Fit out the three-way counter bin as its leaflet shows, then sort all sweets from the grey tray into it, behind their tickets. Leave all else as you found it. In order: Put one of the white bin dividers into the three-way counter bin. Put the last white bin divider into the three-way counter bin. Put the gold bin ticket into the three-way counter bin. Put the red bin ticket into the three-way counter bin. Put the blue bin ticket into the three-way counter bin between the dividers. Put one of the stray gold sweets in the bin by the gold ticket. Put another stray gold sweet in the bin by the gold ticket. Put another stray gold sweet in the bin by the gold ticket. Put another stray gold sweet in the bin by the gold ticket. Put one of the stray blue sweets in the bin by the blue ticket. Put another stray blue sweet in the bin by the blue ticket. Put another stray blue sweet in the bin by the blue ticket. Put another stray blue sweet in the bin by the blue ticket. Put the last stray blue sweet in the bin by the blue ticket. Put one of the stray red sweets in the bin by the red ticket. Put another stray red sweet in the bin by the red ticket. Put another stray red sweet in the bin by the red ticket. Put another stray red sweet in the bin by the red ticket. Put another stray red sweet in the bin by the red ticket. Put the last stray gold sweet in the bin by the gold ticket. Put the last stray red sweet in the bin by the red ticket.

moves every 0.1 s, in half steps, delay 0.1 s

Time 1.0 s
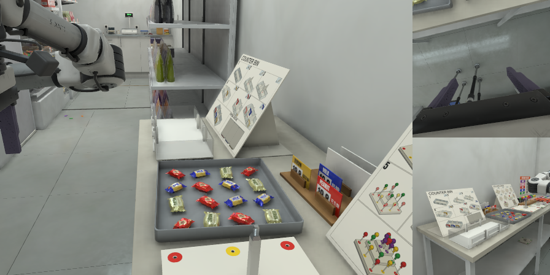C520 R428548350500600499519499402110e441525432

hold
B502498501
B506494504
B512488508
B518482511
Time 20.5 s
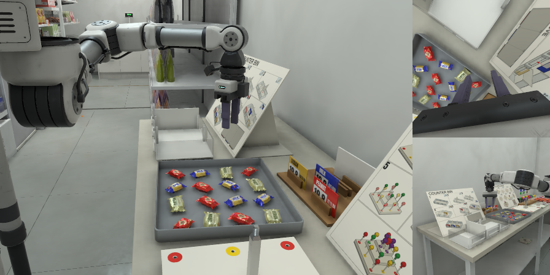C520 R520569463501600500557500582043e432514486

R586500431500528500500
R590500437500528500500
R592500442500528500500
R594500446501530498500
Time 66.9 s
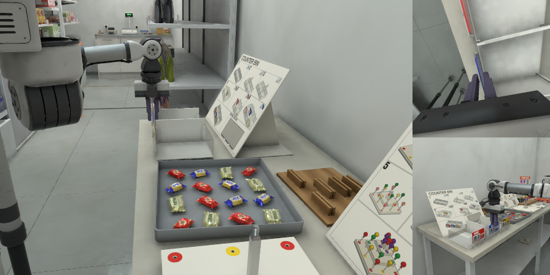C520 R454581515501600501599499517026e374530473

hold
hold
hold
R503490499
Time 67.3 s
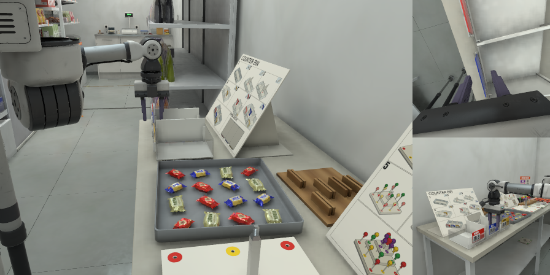C520 R454581515501600501599499517044e374530473

R506472496
R519458482
R540460461
R560470439
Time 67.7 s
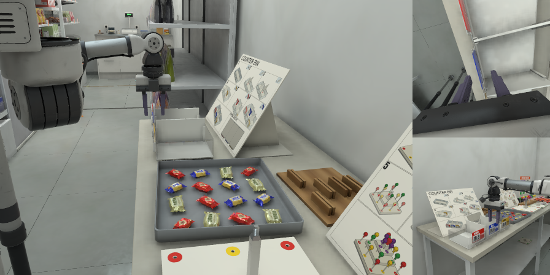C520 R458574511501600501599499517044e376526474

R574484428
R578492423
R578494423
R576494422
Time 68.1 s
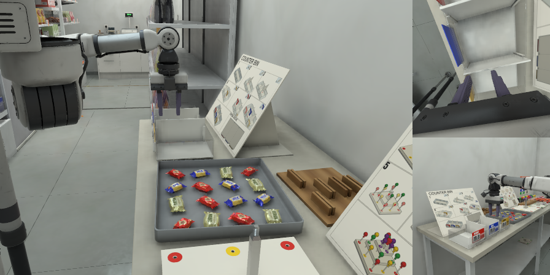C520 R474571496500600501599499517044e386523479

R576496422
R578496423
R578494423
R578494423
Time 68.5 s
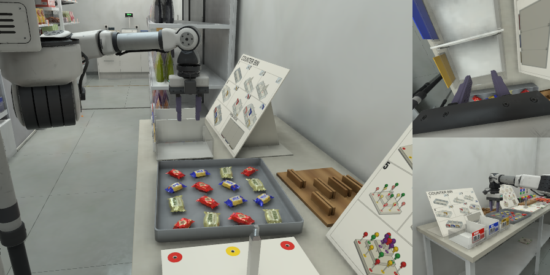C520 R490570479500600501599500517044e400520484

R578494423
R578494423
R578494423
R578496423
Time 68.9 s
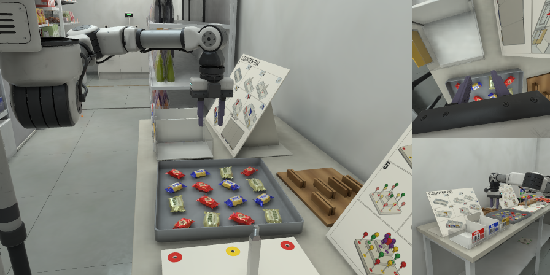C520 R506569463500600500599500517044e419517487

R578496423
R576494424
R572494427
R563496438
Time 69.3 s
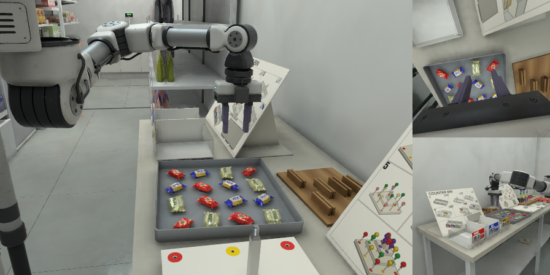C520 R522568447500600500599500517044e440514485

R550496452
R532498468500500500500
hold
R503500497
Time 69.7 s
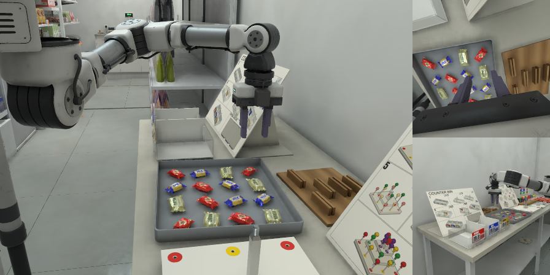C520 R530567439500600500599500517044e450513482

hold
hold
B498502500
B491509500
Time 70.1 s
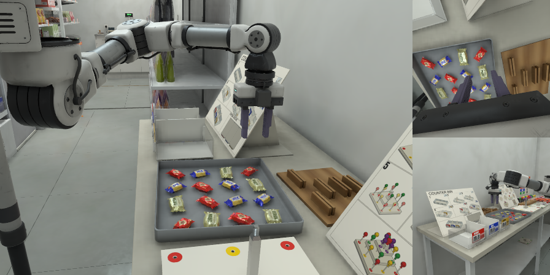C520 R529567440500600500599500517044e450513482

B481519500
B474525500
B473525500
B480519500
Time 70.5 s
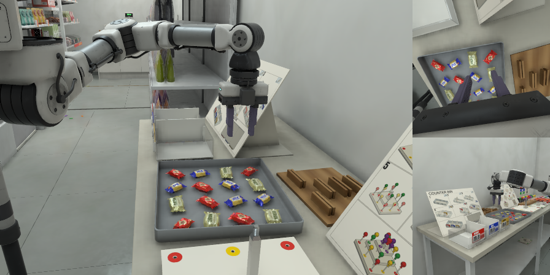C520 R517567444500600500599500517044e437513486

B491509500
hold
hold
hold
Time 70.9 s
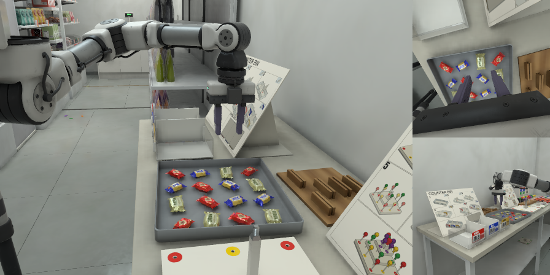C520 R514567444500600500599500517044e434513487

hold
hold
hold
R496522500500506500500
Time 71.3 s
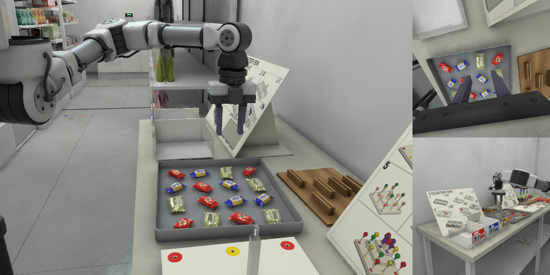C520 R514567444500600500599500517044e434513487

R489546500500514500500
R487570501500520500500
R486578498500522500500
R488572497500518500500
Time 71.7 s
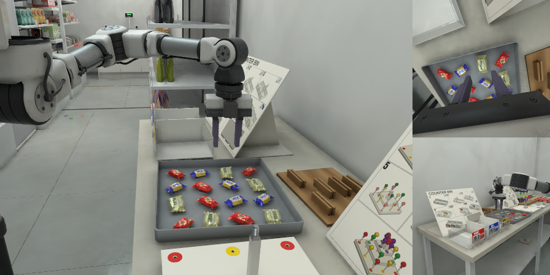C520 R512580444500600500600500504044e433520489

R494554499500510500500
R497530501
hold
R500500500
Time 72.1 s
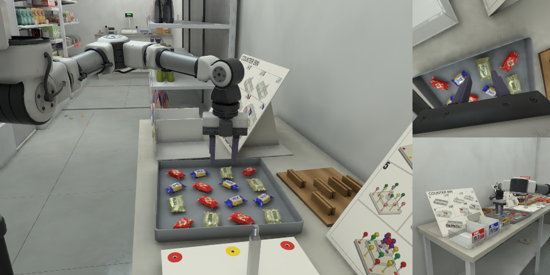C520 R511587444500600500600500500044e433523490

hold
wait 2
R508502510500500500503
R517508521
R514522517
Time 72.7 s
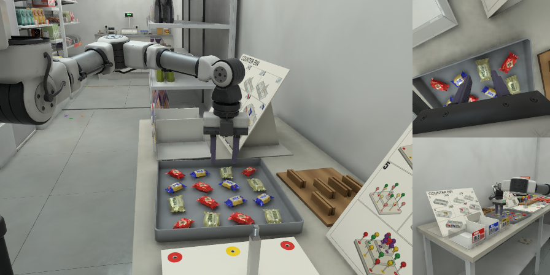C520 R513588446500600500600500500047e433524489

R506534507
R502538501
R500532500
R500518500
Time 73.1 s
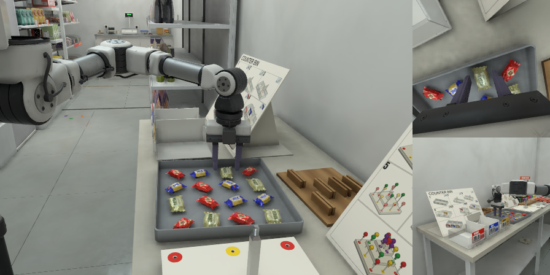C520 R513595447500600500600500500047e434527490

hold
hold
R500500500499500502485
hold
R500500500500500500500
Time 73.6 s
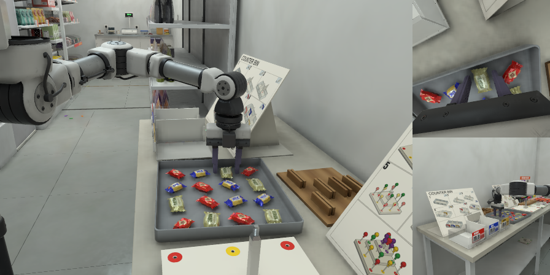C520 R513596447499600500600501500047e434528490

hold
hold
hold
hold
hold
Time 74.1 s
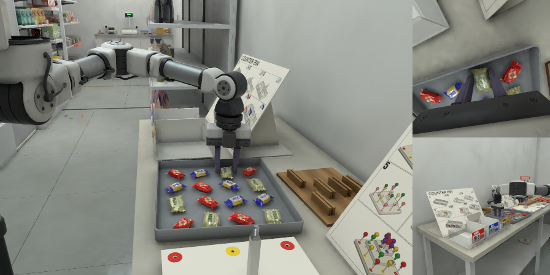C520 R513596447500600500600500500035e434528490

R499478502
R498456505
R491434520500498500500
R483426538500496500500
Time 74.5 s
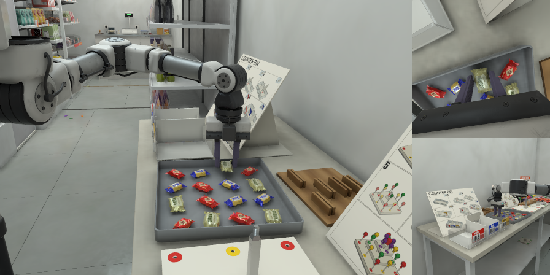C520 R513588449500600500600500500035e432524490

R469438565500494500500
R459460582500492500500
R453480595499490502500
R454492598499490502500
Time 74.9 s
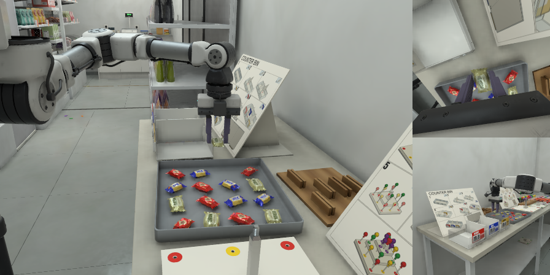C520 R505578465500600500600500506035e419519492

R454500598500490500500
R453502600500492500500
R453502600500492500500
R455504596500490500500
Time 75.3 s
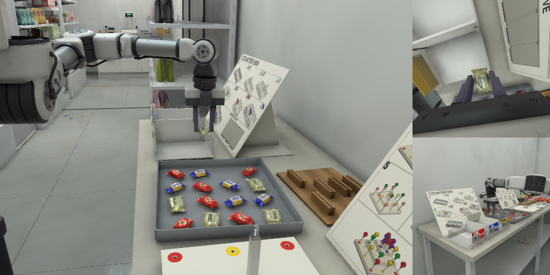C520 R495578486500600499599500512035e405521492

R465522574502492501500
R475542550502496501500
R487554525
R497556507e494538504
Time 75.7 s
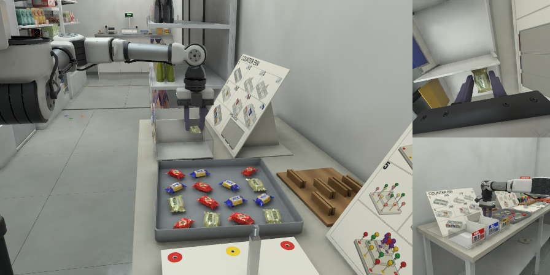C520 R490585498500600500599500516035e400525492

R501554498e498536504
R501546498e499524502
R500526500
R500510500
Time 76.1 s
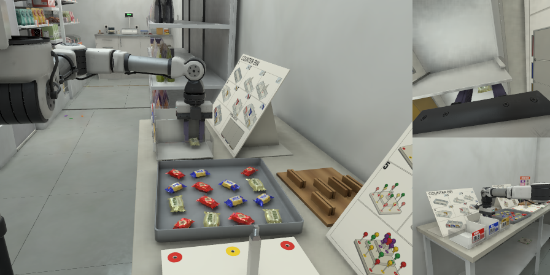C520 R490594498500600500599500516035e400530493

hold
hold
R500498500500500500510
R500498500500500500506
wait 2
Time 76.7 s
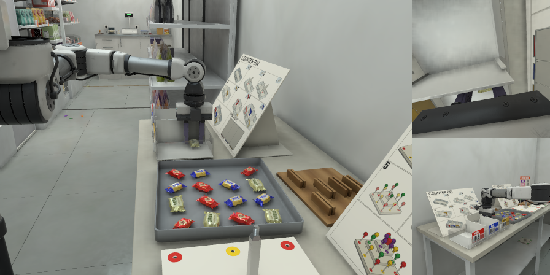C520 R490594498500600500599500516045e400530493

hold
hold
R500498500
R500480500
R501456498
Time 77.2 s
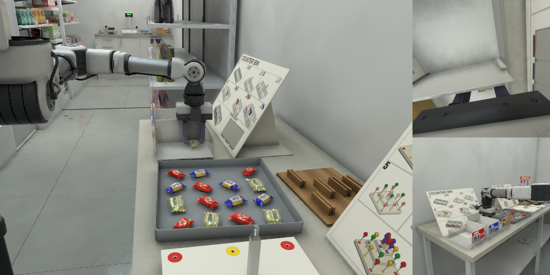C520 R490593498500600500599500516041e400529493

R503430497
R508420486
R524434460
R542462431
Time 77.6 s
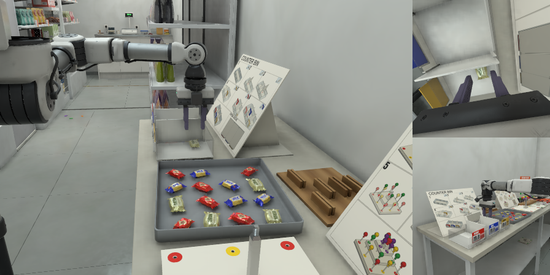C520 R492578494500600500599500516041e402522492

R552488414
R554504408
R554512408
R554512408
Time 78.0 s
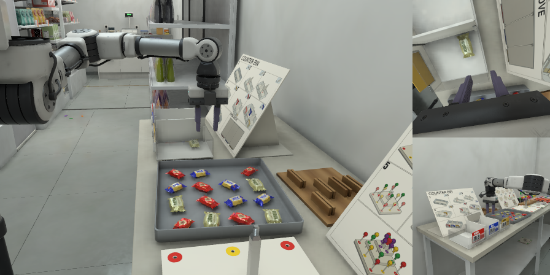C520 R503578475500600500599500516041e414520492

R554512408
R556512409
R556512409
R554512408
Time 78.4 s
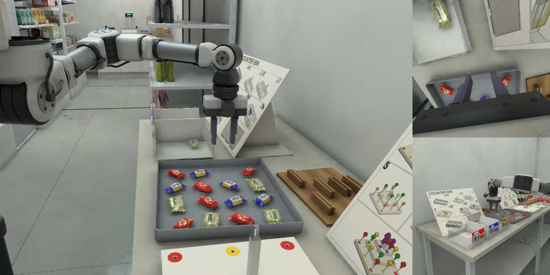C520 R514580456500600500599500516041e431520490

R554512408
R554512408
R553510412501500498500
R549512421
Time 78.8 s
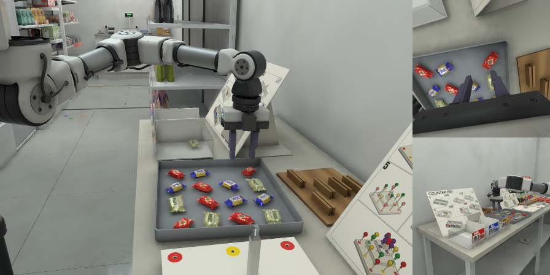C520 R525583437500600500599500516041e448520483

R534518443
R520524465
R508518486
hold
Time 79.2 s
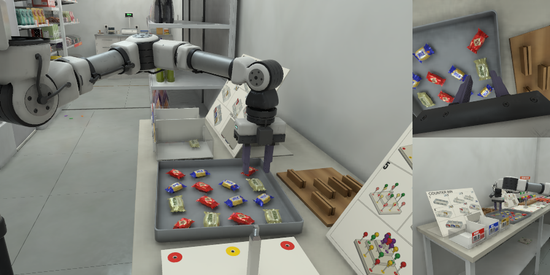C520 R530587428500600500599500516041e456522479

hold
R500500500
R500504500498500499505
R502518501498498499500
R504534502500496500500
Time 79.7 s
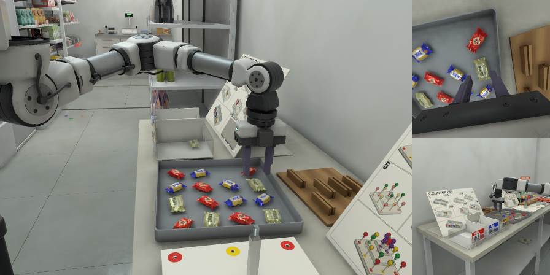C520 R531587428501600500599500516041e456523479

R504540500
R502538501
R500524500
hold
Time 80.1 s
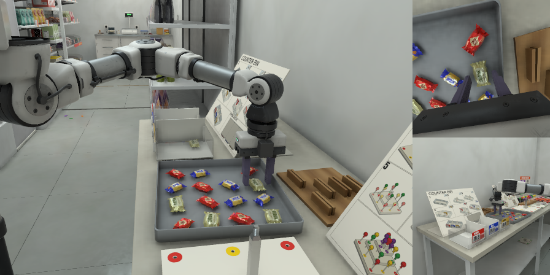C520 R531595428500600500598500518046e457527479

hold
hold
R500500500500500500485
hold
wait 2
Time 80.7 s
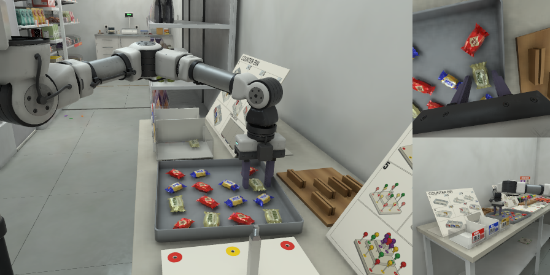C520 R531596428500600500598500518044e457527479

hold
hold
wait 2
R497476501
R492454507
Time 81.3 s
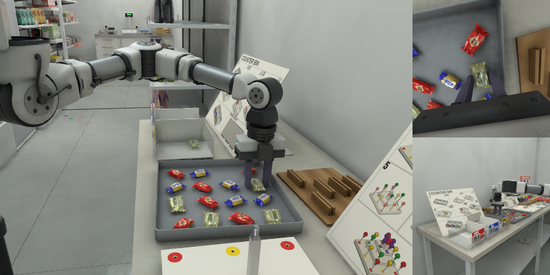C520 R531596428500600500598500518035e457526479

R474444528
R451450550
R433462571e415488539
R425474578499500502500
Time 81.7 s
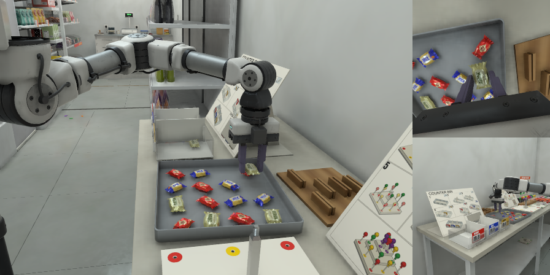C520 R524585436501600500598499518035e445521485

R422480581
R422482581
R422482581
R421482583499502502500
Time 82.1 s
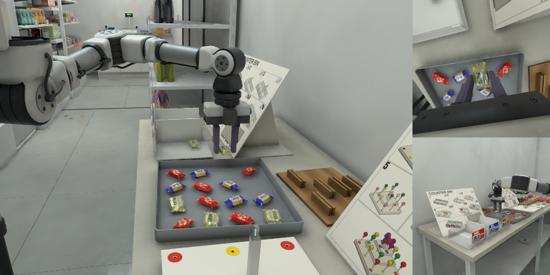C520 R508580453501600500598499518035e423520491

R421482583
R422482581
R423486579
R427496575
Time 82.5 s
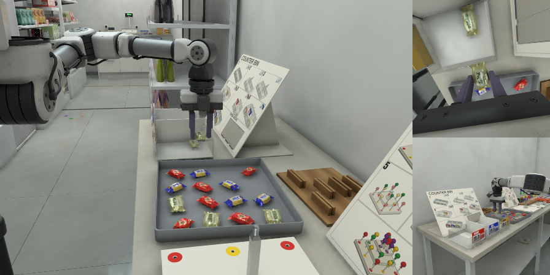C520 R492577470500600500599500517035e401519492

R448524553
R472550527
R491564509
R499562502
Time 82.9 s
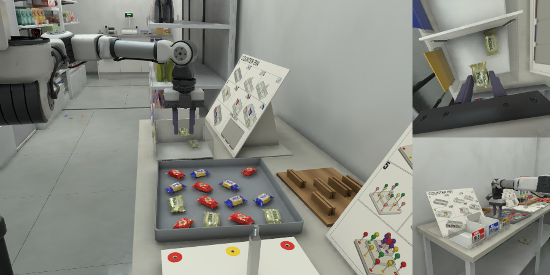C520 R482583480500600499599500517035e393524491

R501556498
R501548498
R500528500
R500510500
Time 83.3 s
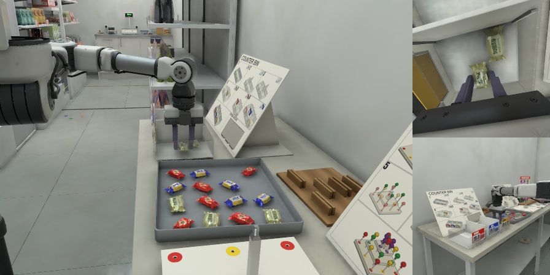C520 R482594480500600500599501517035e393528492

hold
hold
R500500500500500500510
R500500500500500500506
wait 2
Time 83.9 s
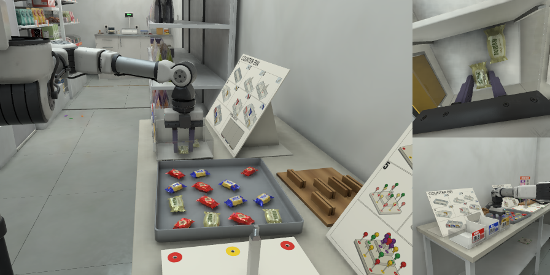C520 R482594480500600500599500517037e393528492

hold
hold
R500488500
R500466500
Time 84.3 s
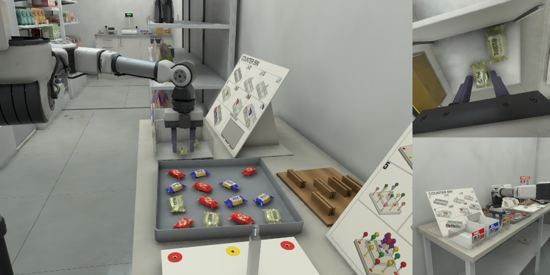C520 R483594480500600500599500517041e393528492

R500440491
R500420476
R501426448
R502454418500498500500
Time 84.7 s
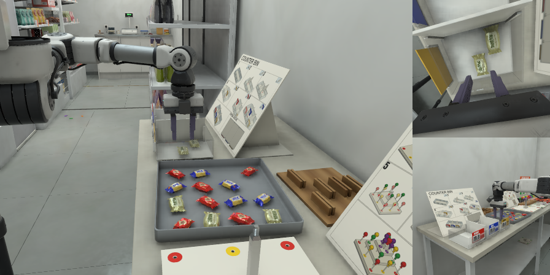C520 R483579475500600500599500517041e394520491

R504484394
R502502387500498500500
R501510384500496500500e552498506
R501512386e562496504
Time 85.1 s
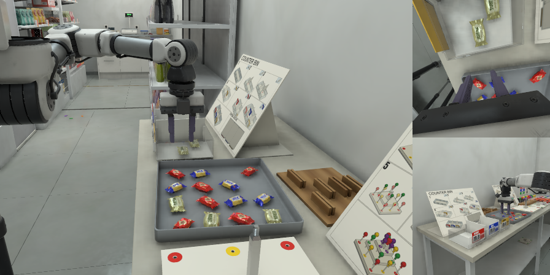C520 R483578452500600501598500519041e402517491

R502514387
R502514387497498501500
R503512385498496499500
R503512385
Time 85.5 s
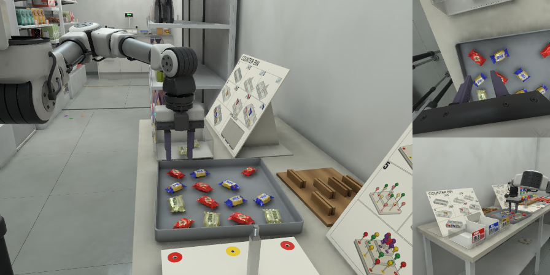C520 R483581428500600500598500521041e419515491

R502512389500498500500
R502512393
R502516413500498500500
R500524441
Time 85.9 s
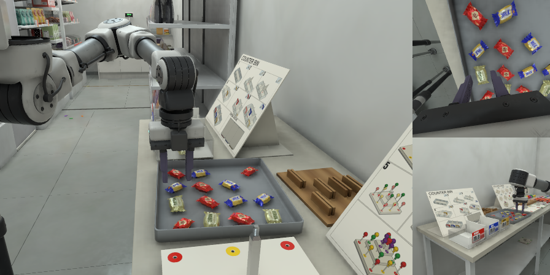C520 R483584406500600501597500522041e441512484

R499524469
hold
hold
hold
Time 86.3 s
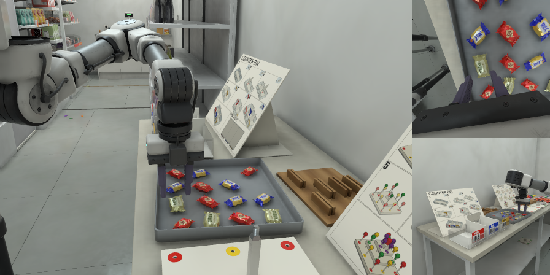C520 R483587402500600501597500523041e446513483

R503514508497502501505
R506530516
R505540513498502499500
R502540505
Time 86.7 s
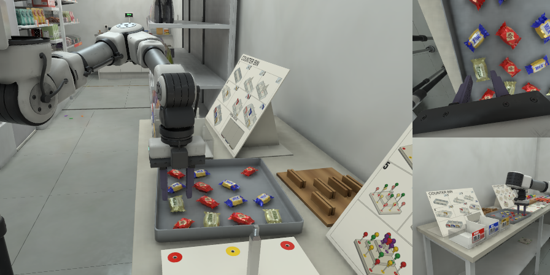C520 R484592404500600499598500522041e444516484

R500526500
R500510500
hold
hold
hold
